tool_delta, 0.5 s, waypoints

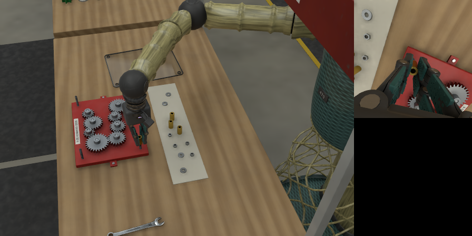R -124 1012 923, 1 100 0, -94 1 -34, 13. Base. Camera 1090, 0 71 71, 100 0 0

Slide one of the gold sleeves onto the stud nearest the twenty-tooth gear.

R499500513500500500497 B500500500
